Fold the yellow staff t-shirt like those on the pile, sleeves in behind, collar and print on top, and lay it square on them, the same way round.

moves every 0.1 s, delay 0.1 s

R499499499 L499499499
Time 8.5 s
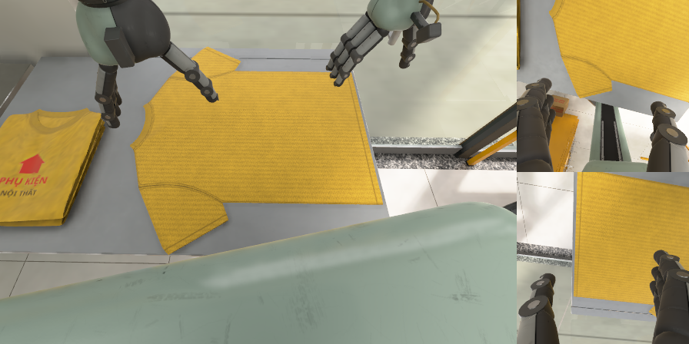C562 R557579351501600499402500480126t500425645i523574647m500574647r477574647e606492297 L463567317500600499598501520126t500576645i523426647m500426647r477426647e403483271 E488563

E510497
E535491
L500500498 E569483
E600475
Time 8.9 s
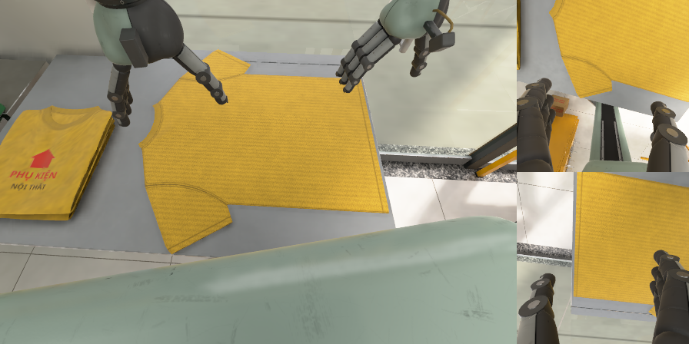C560 R571579343500600499400500492126t500425645i523574647m500574647r477574647e613493283 L473567320499600499600501508126t500576645i523426647m500426647r477426647e408483283 E496561

E617471
E615471
E597475
E564483
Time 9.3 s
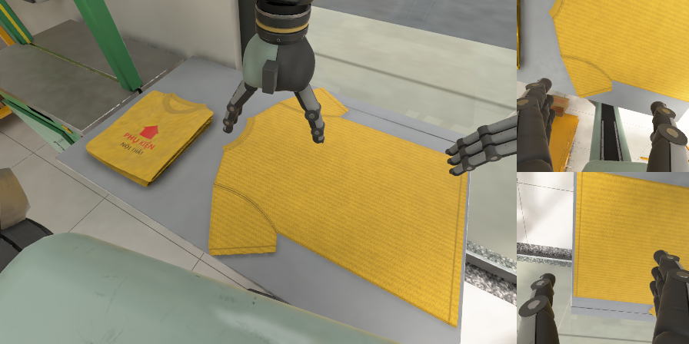C553 R612581296500600499408500540126t500425645i523574647m500574647r477574647e622494224 L516569321499600500592501461126t500576645i523426647m500426647r477426647e441485318 E523554

R499499499
hold
hold
hold
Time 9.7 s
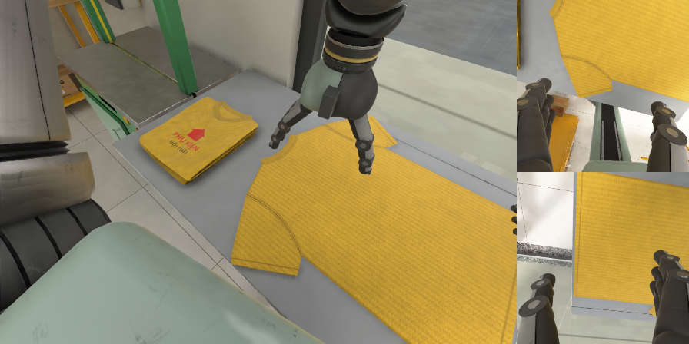C552 R619582283500600499413500550126t500425645i523574647m500574647r477574647e620495210 L525570319499600500587501451126t500576645i523426647m500426647r477426647e451486324 E530552

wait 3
R499497499 L499497500
R499492499e500493502 L499492500e501493501
R498486499e500486502 L498486499e501486501
R498480499e500481502 L498481499e501481501
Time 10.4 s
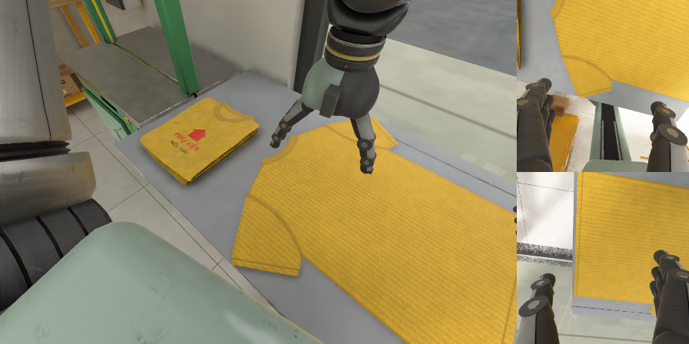C552 R619581283500600499413500550126t500425645i523574647m500574647r477574647e620495209 L525569319499600500587501451126t500576645i523426647m500426647r477426647e451485324 E530552

R499477499e499479502 L498477499e501480500
R499474500e498477502 L499474500e501478499
R499474500e499477502 L499475500e501478499
R498477500e500479502 L499478499e501479500
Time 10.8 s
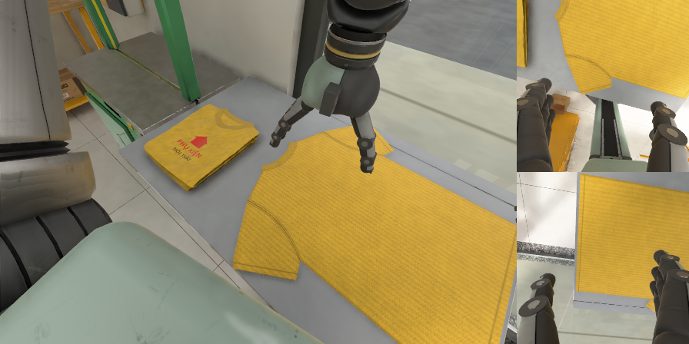C552 R619580283500600499413500550126t500425645i523574647m500574647r477574647e620494209 L525568319499600500587501451126t500576645i523426647m500426647r477426647e451485324 E530552

R498479499e500480502 L499479499e501480500
R499481499e500480502 L499480499e501481501
R499479499e500480502 L499480499e501480501
R498479499e500480503 L498480499e501480500
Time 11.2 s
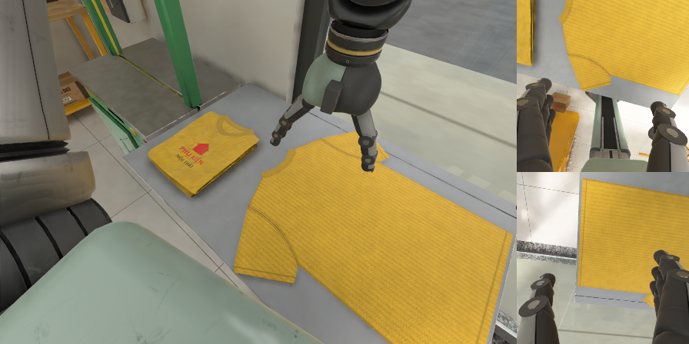C551 R619580283500600499413500550126t500425645i523574647m500574647r477574647e620493209 L525568319499600500587501451126t500576645i523426647m500426647r477426647e451484323 E530552

R498478500e500479502 L498478500e501480500
R499479500e500479503 L498479500e501480501
R499479500e500480503 L499480499e501480501
R499480499e500481502 L499481499e502481501
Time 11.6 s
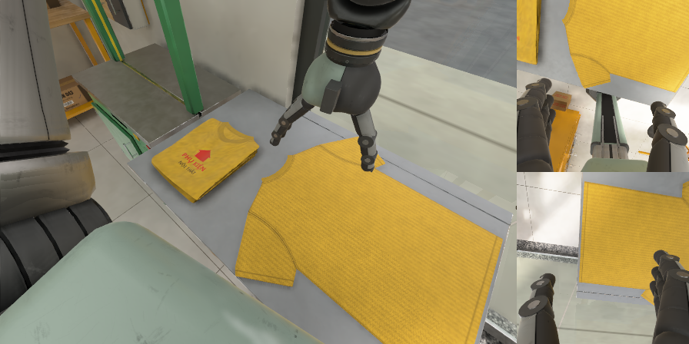C551 R619580283500600499413500550126t500425645i523574647m500574647r477574647e620493209 L525568319499600500587501451126t500576645i523426647m500426647r477426647e450484323 E530552

R499480499e500480502 L499480499e501481501
R498480499e500480502 L499480499e501481501
R498479499e500480502 L498479499e501480501
R498480499e501480503 L498480500e501480501
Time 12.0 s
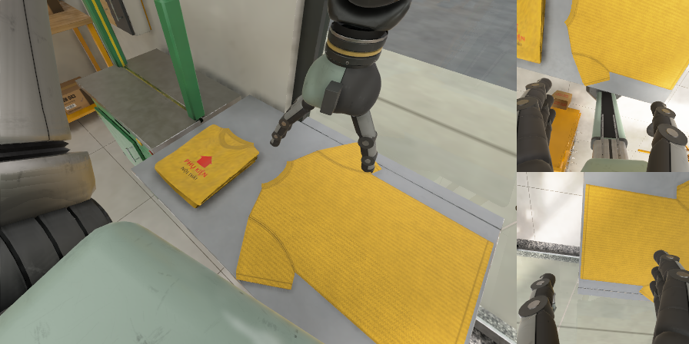C552 R619580283500600499413500550126t500425645i523574647m500574647r477574647e619494209 L525568319499600500587501451126t500576645i523426647m500426647r477426647e450485323 E530552

R499484499e502482503 L498484500e502482503
R499490500e502488503 L499491499e502488503
hold
hold
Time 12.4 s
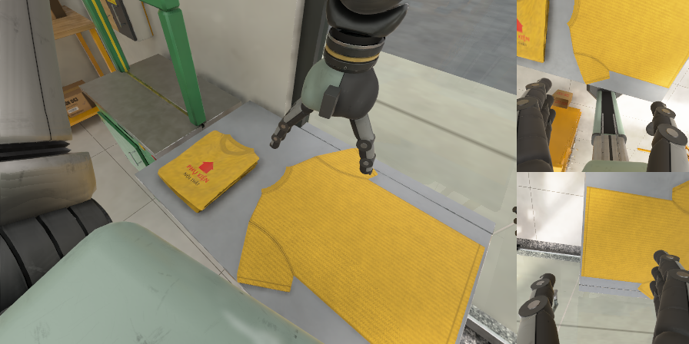C551 R619582283500600499413500550126t500425645i523574647m500574647r477574647e620495209 L526570319499600500587500451126t500576645i523426647m500426647r477426647e451486324 E530552

hold
hold
hold
E497501
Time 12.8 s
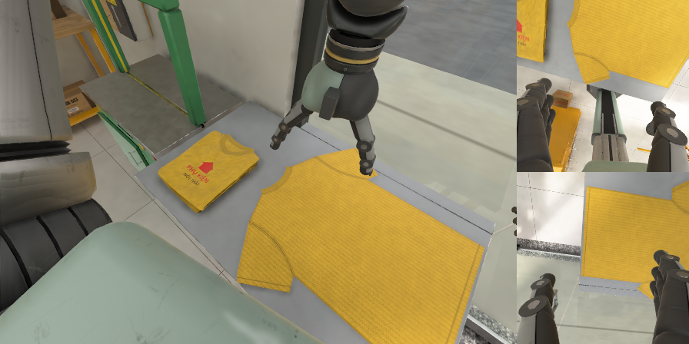C552 R619582283500600499413500550126t500425645i523574647m500574647r477574647e620495209 L525570319499600500587501451126t500576645i523426647m500426647r477426647e451486324 E530552

E480505
E449513
E415521
E390526
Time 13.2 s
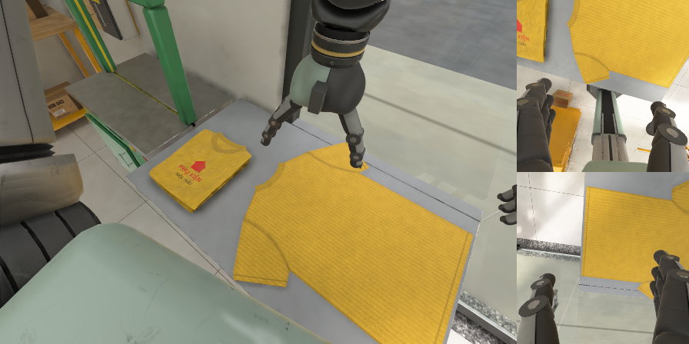C553 R615581292500600499410500543126t500425645i523574647m500574647r477574647e622495219 L519569321499600500591501458126t500576645i523426647m500426647r477426647e444485320 E525553

E381528
E391526
E419520
hold
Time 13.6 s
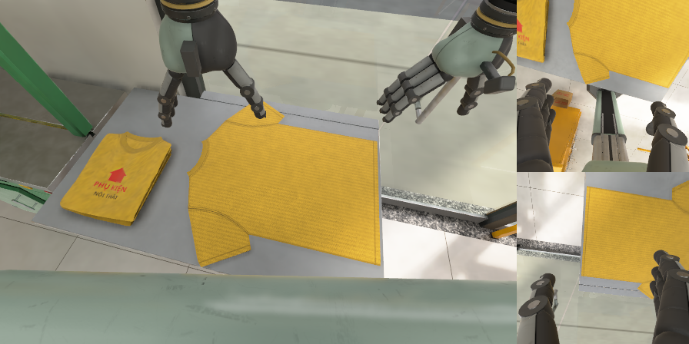C559 R575580340500600499400500496126t500425645i523574647m500574647r477574647e615493278 L477568321500600499600501504126t500576645i523426647m500426647r477426647e410484286 E498560

hold
hold
hold
hold
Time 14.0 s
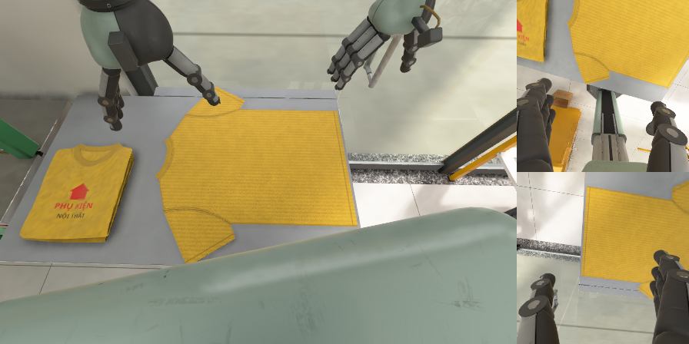C562 R557579351501600499402500481126t500425645i523574647m500574647r477574647e607492296 L463567317500600499598501520126t500576645i523426647m500426647r477426647e404483272 E489562

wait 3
R501499498
R505499499501500500500
R511498499502501499500
R516498499e505499493
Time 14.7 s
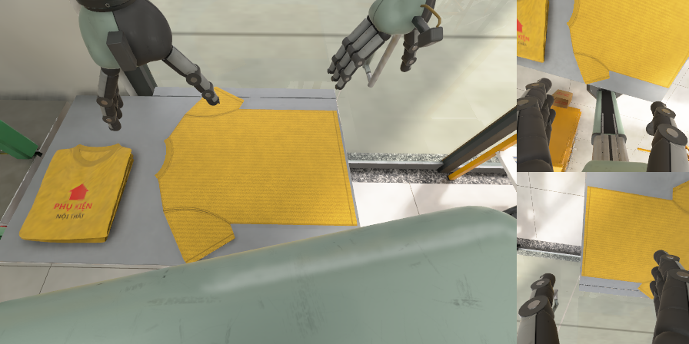C562 R559579351501600500402501481126t500425645i523574647m500574647r477574647e608493295 L463567317500600499598501520126t500576645i523426647m500426647r477426647e404483271 E489562

R519499499502501499500e506498491
R523499500503501499500e509500489
R528500499503501499500e511502487
R532502497502501499500e513503485
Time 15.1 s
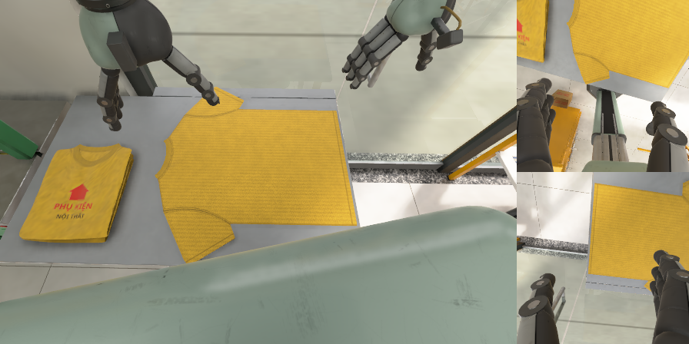C562 R568579352502600504402503482126t500425645i523574647m500574647r477574647e613493290 L463567317500600499598501520126t500576645i523426647m500426647r477426647e403483272 E489562

R534503495502502499500e515504483
R536504494503502499500e516506482
R537507491503501499500e517509480
R536510489502500499500e517511480 L499499498
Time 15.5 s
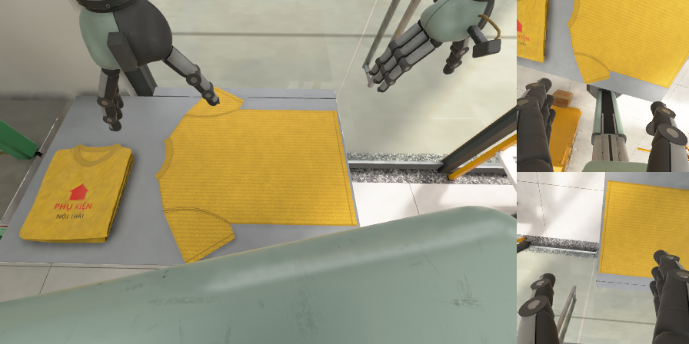C562 R582581350503600506401504485126t500425645i523574647m500574647r477574647e619495283 L463567317500600499598501520126t500576645i523426647m500426647r477426647e403483272 E489562

R535513487e518514481
R532516485501499500500e518516481
R529520484501497501500e518519481
R526524482500496501500
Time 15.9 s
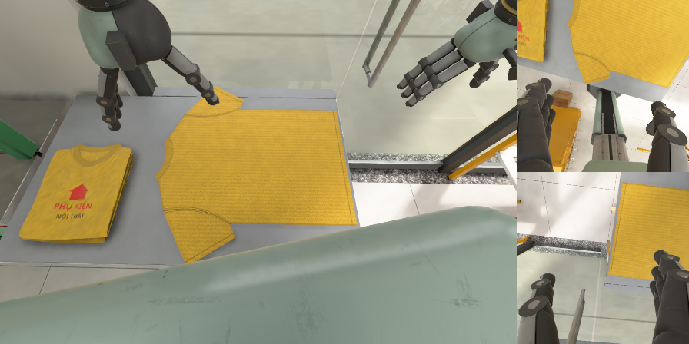C562 R597587346502600509401504484126t500425645i523574647m500574647r477574647e627502273 L463567317500600499598501520126t500576645i523426647m500426647r477426647e403483272 E489562

R520528482500495501500
R514531482499494502500e516527488
R507534482499492502500e515530491
R501535482498491502500e514533494
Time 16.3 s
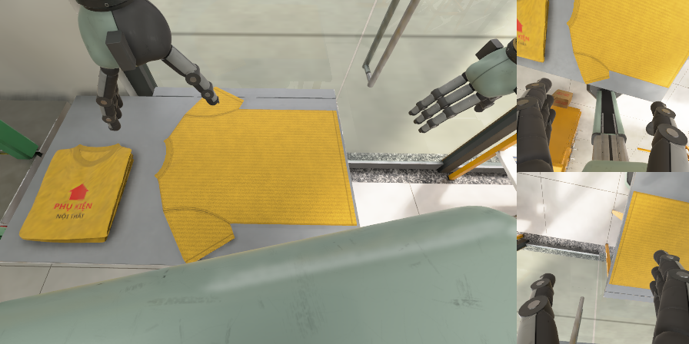C562 R607601338497600508403500475126t500425645i523574647m500574647r477574647e637516264 L463567317500600499598501520126t500576645i523426647m500426647r477426647e403483272 E489562

R495536483498489503500e512534497
R489536485498487503500e510534501
R484535487499485503500e508534504
R480533488499484502500e507534506
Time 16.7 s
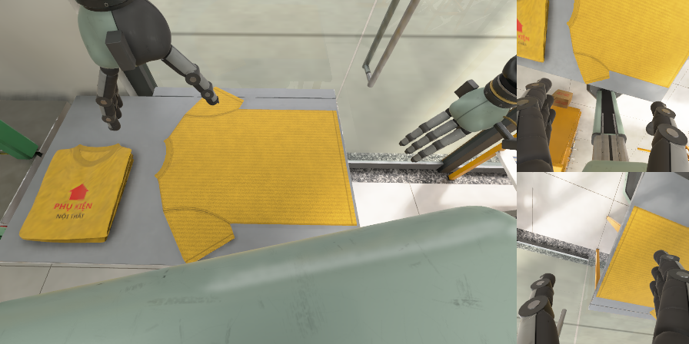C562 R605615332492600505408495460126t500425645i523574647m500574647r477574647e641527263 L463567317500600499598501520126t500576645i523426647m500426647r477426647e403483272 E489562

R476530490499483502500e504531511
R474528491500482501500e502529513
R473525492500481501500e499525517
R472522493500480501500e498522519
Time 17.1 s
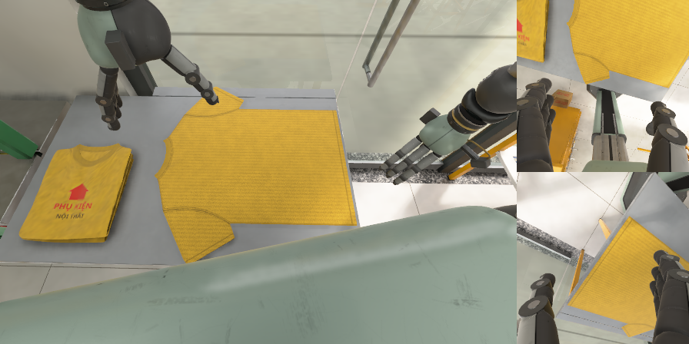C562 R593631327488599501425492435126t500425645i523574647m500574647r477574647e642543269 L463567317500600499598501520126t500576645i523426647m500426647r477426647e403483272 E489562

R474519494501481500500e496519520
R475516494501481499500
R477513495501481499500
R480512495502481498500e494514520
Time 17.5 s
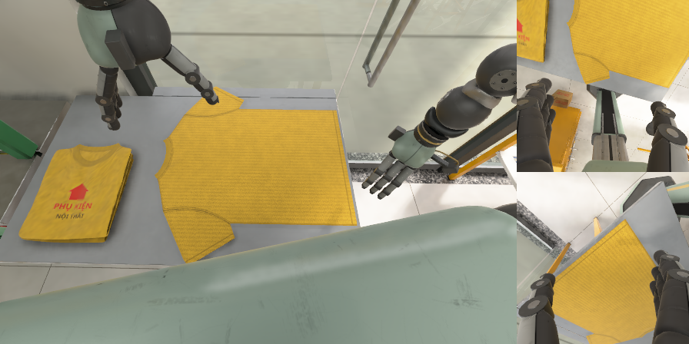C562 R584638325488599498444492417126t500425645i523574647m500574647r477574647e641549275 L463567317500600499598501520126t500576645i523426647m500426647r477426647e403483271 E489562

R483510495502482497500e493505520 Le500499503
R485507496502483497500e494502519
R485506497502482497500e493501521
R489505497502483497500e492500519
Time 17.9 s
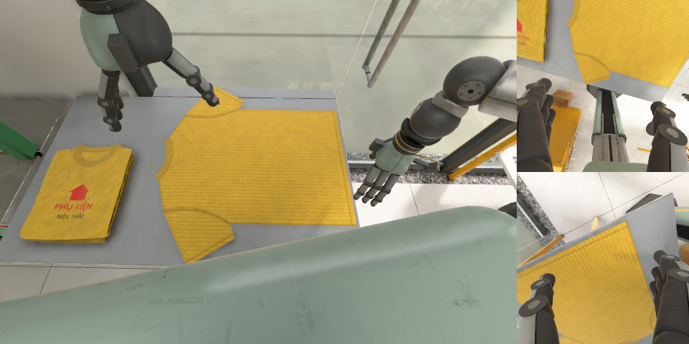C562 R577644324492600498468495406126t500425645i523574647m500574647r477574647e638553283 L463568317500600499598501520126t500576645i523426647m500426647r477426647e403483272 E489562

R492503498501487497500e493499516
R494502498501489497500e494498514
R496502498501490497500
R497501498501492498500
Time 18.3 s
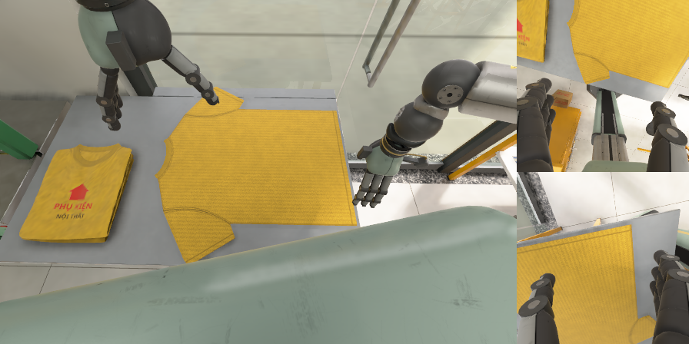C562 R573645323497600499491499400126t500425645i523574647m500574647r477574647e635552291 L463567317500600499598501520126t500576645i523426647m500426647r477426647e403483272 E489562

R498500498501494498500
R498499499501496498500
R498499499501497499500
hold
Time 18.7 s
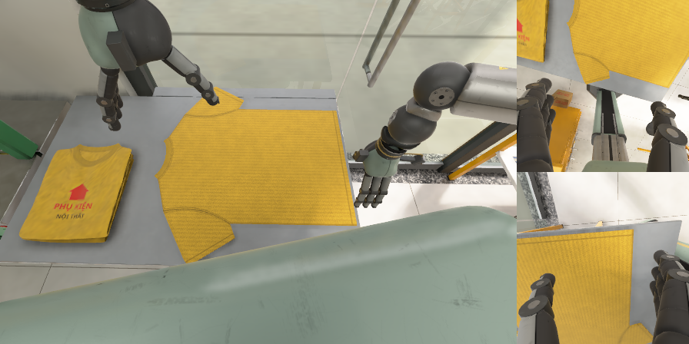C562 R572646323500600500500500400126t500425645i523574647m500574647r477574647e634553293 L463567317500600499598501520126t500576645i523426647m500426647r477426647e403483272 E489562

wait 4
R499499498
hold
hold
R499499498t500501500i500499500m500499500r500499500 L498503498500499500500t500499500i500501500m500501500r500501500
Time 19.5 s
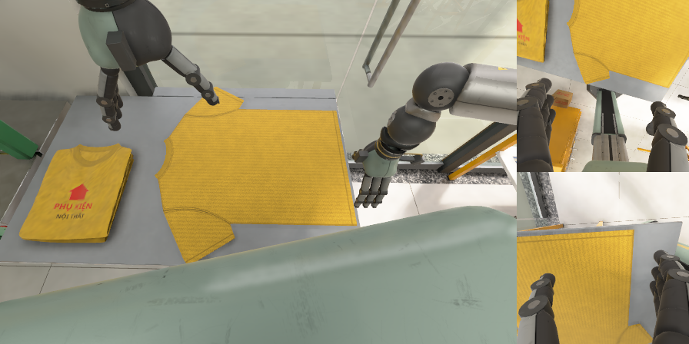C562 R572646323500600500500500400126t500425645i523574647m500574647r477574647e634553292 L463567317500600499598501520126t500576645i523426647m500426647r477426647e403483272 E489562

Rt500504500i500496500m500496500r500496500 L498507498t500497502i500502501m500502501r500502501
R499501498t500505500i500495500m500495500r500495500 L497512499500497500500t500488504i500507502m500507502r500507502
R499502497t500503501i500499500m500499500r500499500 L497518499501495500500t500497500i500503500m500503500r500503500
R499503497t500513504i500494502m500494502r500494502 L496525498500494500500t500498498i500503499m500503499r500503499
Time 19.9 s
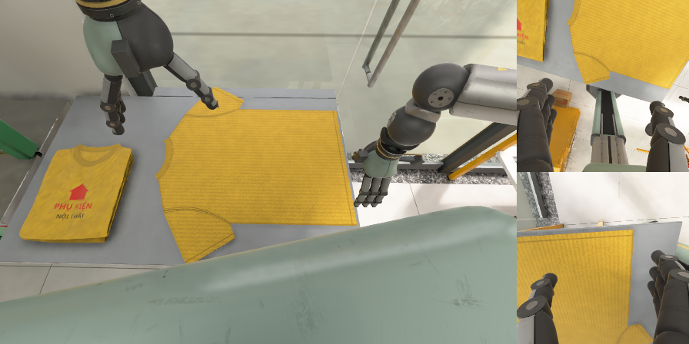C562 R572646323500600500500500400122t500429645i523569647m500569647r477569647e634553292 L462571317499600499597501524122t500570647i523430648m500430648r477430648e402486274 E489562

R499503497t500501500i500498500m500498500r500498500 L495530497500494499500t500501498i500502499m500502499r500502499
R499504496t500501498i500497499m500497499r500497499 L495534496500493499500t500499498i500503499m500503499r500503499
R499504496t500500498i500499499m500499499r500499499e499498502 L494537496501491500500t500497500i500504500m500504500r500504500e496516514
R500505496i500497499m500497499r500497499 L494540496501489500500t500496500i500504500m500504500r500504500e497517515
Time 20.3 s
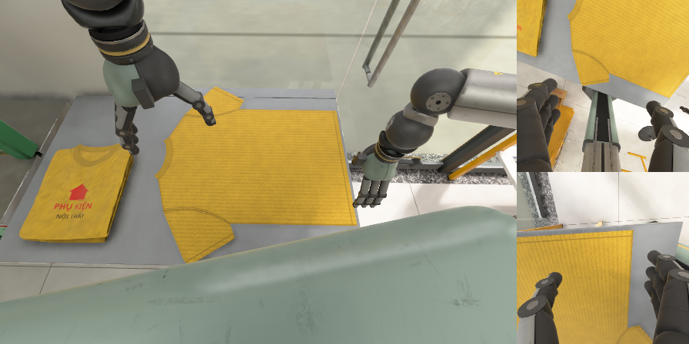C562 R572648322500600500500500400115t500433647i523566647m500566647r477566647e634553292 L461583316500600499595500532119t500569645i523433647m500433647r477433647e399491278 E489562

R500505496t500503500i500496500m500496500r500496500 L494543495500489500500t500496500i500505500m500505500r500505500e496521517
R500506494t500503500i500496500m500496500r500496500 L494544495500489500500e496524519
R499507494t500504499i500495500m500495500r500495500 L493546494500488500500t500496500i500504500m500504500r500504500e496526519
R499507495t500507499 L493546493501487500500i500504500m500504500r500504500e496527518
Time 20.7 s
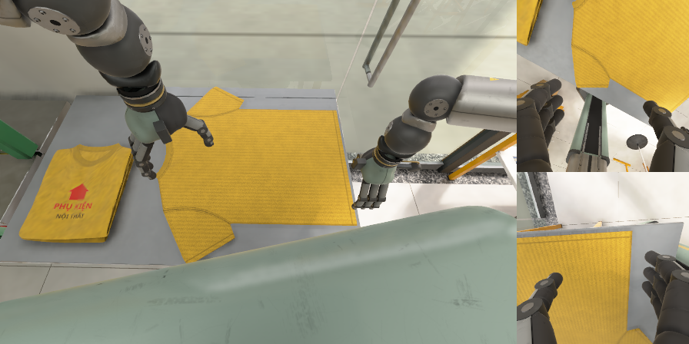C562 R572651320500600500500500400108t500436646i523562647m500562647r477562647e634553292 L458605315500600499587501549108t500564645i523439647m500439647r477439647e397503288 E489562

R499507495t500503499i500495500m500495500r500495500 L493546492501486500500t500496500i500505500m500505500r500505500e497528517
R499507494t500505500i500495500m500495500r500495500 L494545491501486500500i500505500m500505500r500505500e499528517
R500508494t500503500i500495500m500495500r500495500 L494544490501486500500t500496499i500505500m500505500r500505500e499529516
R500508494t500506500i500495500m500495500r500495500 L494542489500485500500i500505500m500505500r500505500e498530514
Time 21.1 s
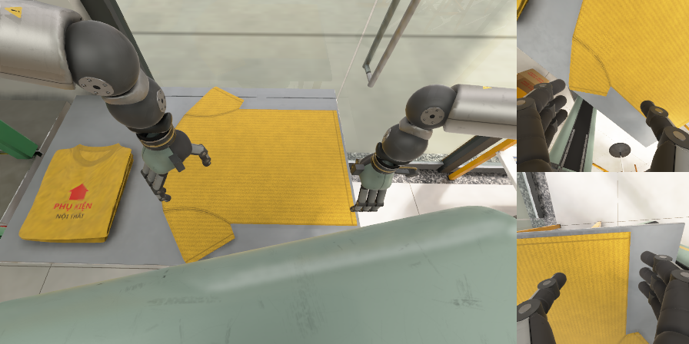C562 R572655318500600500500500400097t500441645i523556647m500556647r477556647e634554292 L456625312500600500575501566098t500560646i523445647m500445647r477445647e396515295 E489562

R499508494t500508500i500495500m500495500r500495500 L495540488500485499500t500496500i500505500m500505500r500505500e497530511
R499508494t500508500i500495500m500495500r500495500 L495538487501486500500t500496500i500504500m500504500r500504500
R499508494t500508500i500495500m500495500r500495500 L494536486501485500500t500495500i500505500m500505500r500505500e494534507
R500507494t500506500i500495500m500495500r500495500 L495532486500485500500i500504500m500504500r500504500e494534505
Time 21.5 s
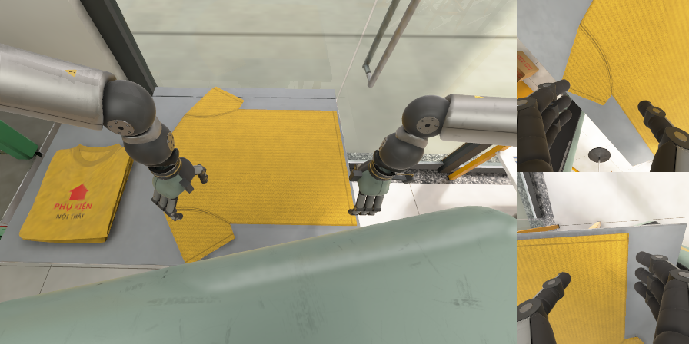C562 R572658316500600500500500400085t500448645i523551647m500551647r477551647e634555292 L454641308500600499560501580090t500557645i523449647m500449647r477449647e396525299 E489562

R499507494t500501500i500495500m500495500r500495500 L496529485500486500500t500494500i500505500m500505500r500505500e494532503
R499507495t500503500i500495500m500495500r500495500 L497527485501487500500i500504500m500504500r500504500e491534500
R499508495i500495500m500495500r500495500 L497525484501486500500t500494500i500505500m500505500r500505500e491535498
R499507495500501500500t500506500i500495500m500495500r500495500 L497521484500486500500i500504500m500504500r500504500e495525498
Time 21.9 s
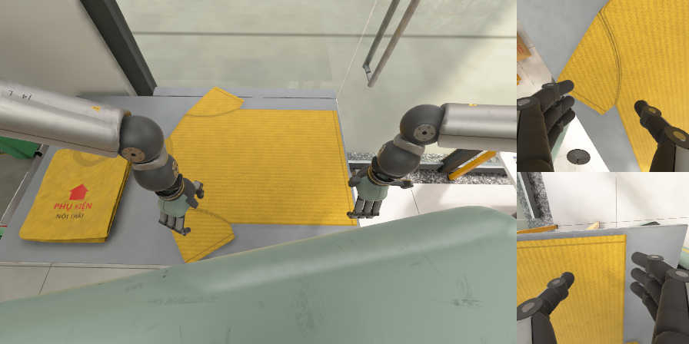C562 R572662314500600500500500400075t500452645i523545647m500545647r477545647e634556292 L453654302500600500542500591080t500552645i523455647m500455647r477455647e393540300 E489562

R500507494t500504500i500495500m500495500r500495500 L497519484500488500500t500495500i500505500m500505500r500505500
R500507495t500506500i500495500m500495500r500495500 L498516484501489500500t500496500i500504500m500504500r500504500
R500506495i500495500m500495500r500495500 L499513484501489500500t500495500i500505500m500505500r500505500e494520496
R499505496t500505500i500495500m500495500r500495500 L498511485500489500500t500492500i500504500m500504500r500504500
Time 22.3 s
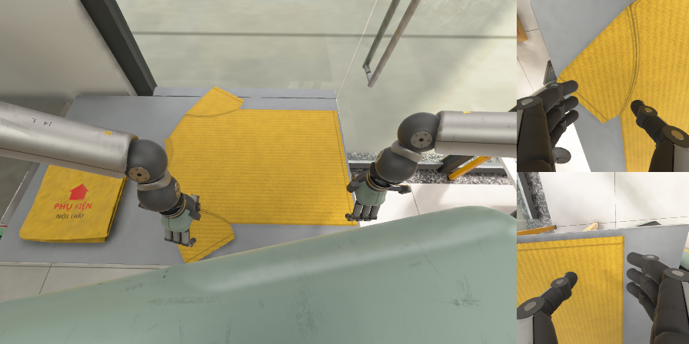C562 R572665312500600500499500400065t500457645i523539647m500539647r477539647e634557292 L452663295500600500523500597070t500547645i523460647m500460647r477460647e391550300 E489562

R498504496t500505500i500495500m500495500r500495500 L498509487500490499500t500494500i500505500m500505500r500505500
R499504496t500505500i500495500m500495500r500495500 L499507488500492499500t500495500i500504500m500504500r500504500
R500504497t500505500i500495500m500495500r500495500 L499505488500493500500t500495500i500505500m500505500r500505500
R500503497t500505500i500495500m500495500r500495500 L499504490500494500500t500495500i500504500m500504500r500504500
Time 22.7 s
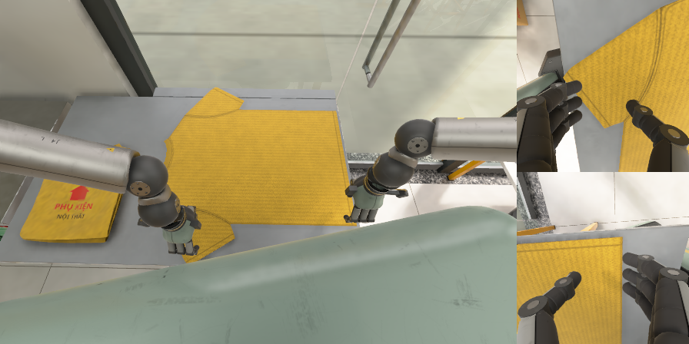C562 R572669311500600500499500400052t500463645i523533647m500533647r477533647e634559292 L452668289500600500507500600057t500540645i523465647m500465647r477465647e390558298 E489562

R500502497t500505500i500496500m500496500r500496500 L500503491500495500500t500495500e497511496
Rt500505500 L500502494t500495500e495512495
R499500498t500506499i500497500m500497500r500497500 L499501496500498500500t500494499i500503499m500503499r500503499e496510495
Rt500512497i500493499m500493499r500493499 Lt500499500i500501500m500501500r500501500e497504497
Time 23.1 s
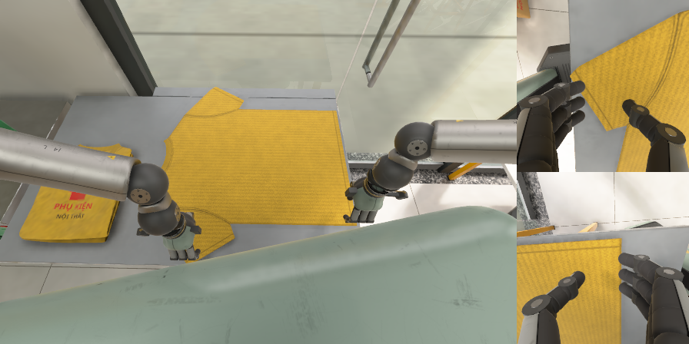C562 R572669310500600500499500400044t500467645i523529647m500529647r477529647e634559292 L452669286500600500501500600050t500535645i523468647m500468647r477468647e388561296 E489562

Rt500501500i500499500m500499500r500499500 Lt500499500
Rt500499501i500502500m500502500r500502500
hold
Ri500502500m500502500r500502500
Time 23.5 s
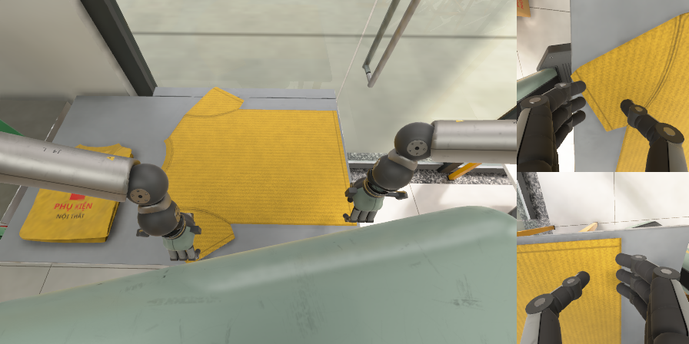C562 R572669310500600500499500400036t500472644i523526646m500526646r477526646e634559292 L452669286500600500500500600046t500533645i523469647m500469647r477469647e388562295 E489562

Rt500499500
L499499498
L499499497
hold
hold
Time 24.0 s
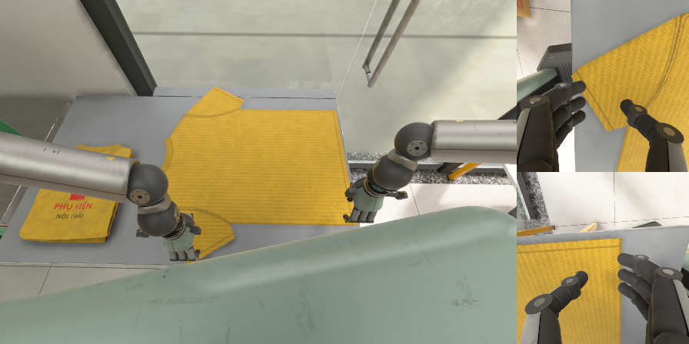C562 R572669310500600500499500400040t500471645i523528647m500528647r477528647e634559292 L451669286500600500500500600046t500533645i523469647m500469647r477469647e388562295 E489562

hold
R499500499 L499501499
R499502499 L499502499
R500505499 L499505499
R500507498 L499507499
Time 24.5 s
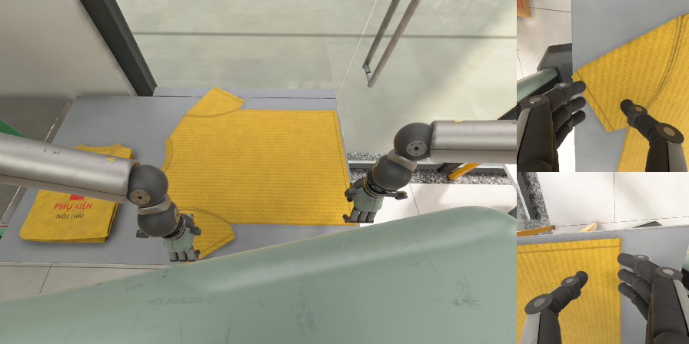C562 R572670310500600500499500400040t500470645i523528647m500528647r477528647e633559293 L451670286500600500500500600046t500533645i523469647m500469647r477469647e387562295 E489562

R500509498 L500509499
R500510498500500499500 L500510499
R500511499 L499512499
R500512499 L498512498
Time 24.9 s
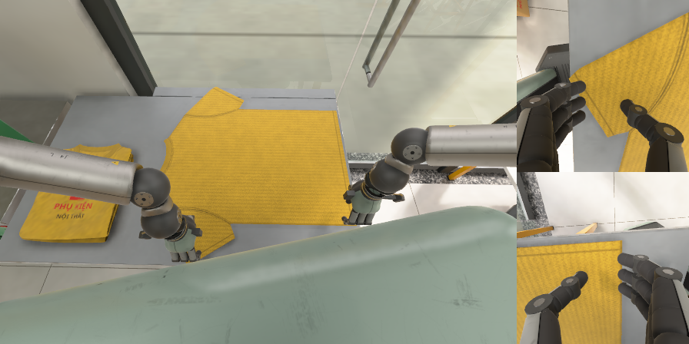C562 R572675310500600500499500400040t500470645i523528647m500528647r477528647e632561294 L451674286500600500500500600046t500533645i523469647m500469647r477469647e388566295 E489562

R501512498 L498512498
R500512498 L500513499
R500511498 L500512499
R500510498 L499510499e499512494
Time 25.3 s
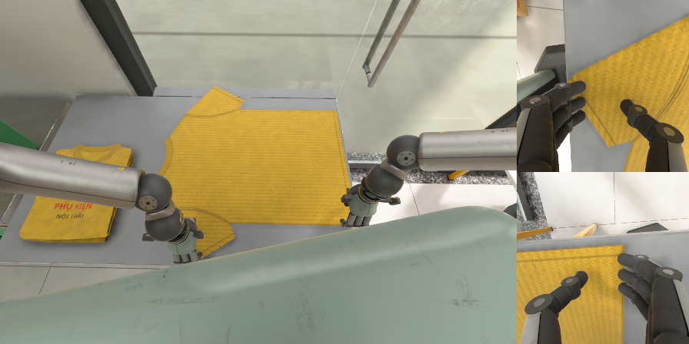C562 R573680310501600500499500400040t500470645i523528647m500528647r477528647e631564296 L451680286500600500500500600046t500533645i523469647m500469647r477469647e388570294 E489562

R500509498 L499509499e497512493
R500507498 L499508498e497511493
R500504499 L500505499501500500500e499508496
R500503499 L500504499
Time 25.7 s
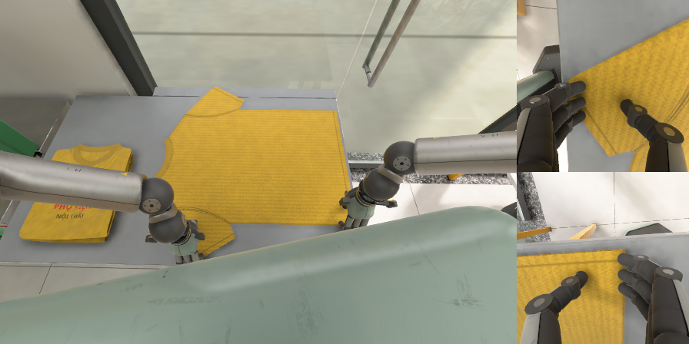C562 R573684309500600500499500400040t500470645i523528647m500528647r477528647e630565296 L451684286500600500500500600046t500533645i523469647m500469646r477469646e387574291 E489562

hold
Li500499500
hold
Lm500498501r500498501
hold
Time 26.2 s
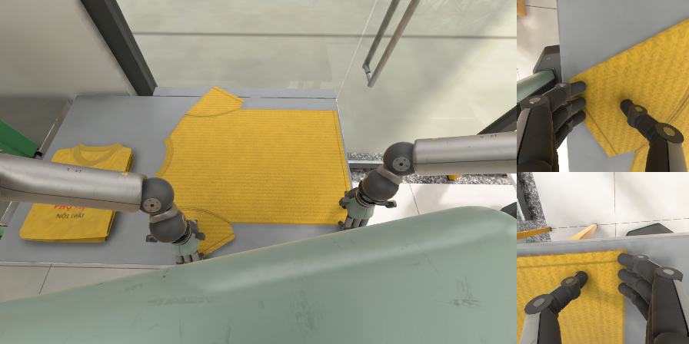C562 R573684309500600500499500400040t500470645i523528646m500528646r477528646e630565296 L451684286500600500500500600046t500533645i523469646m500470646r477470646e387574291 E489562

Li500498501
Lt500499500i500499501m500499501r500499501
R500501500t500502500 L499503500i500500501m500500501r500500501
Rt500509498i500496499m500496499r500496499 L499502501t500490498i500505499m500505499r500505499
R500501501t500518495i500491498m500491498r500491498 L500502502t500480495i500510498m500510498r500510498
R500501502t500526490i500486497m500486497r500486497 L500502503t500472490i500515496m500515496r500515496
Rt500523490i500486497m500486497r500486497 Lt500476491i500514497m500514497r500514497
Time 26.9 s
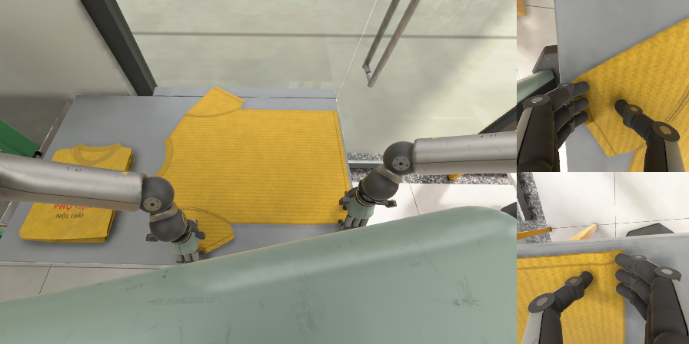C562 R573685310501600500499500400017t500485641i523520644m500520645r477520645e630565297 L451684287500600500500500600021t500517641i523478645m500478644r477478644e387574291 E489562

R499500501t500516494i500489498m500489498r500489498 L499501501t500485494i500511498m500511498r500511498
R499499501t500507499i500493499m500493499r500493499 L499500501t500494500i500507500m500507500r500507500
Rt500499504i500498501m500497501r500498501 L499499501t500502503i500503501m500503501r500503501
R499499501t500497504i500500502 L500499502t500506505i500500502m500500502r500500502
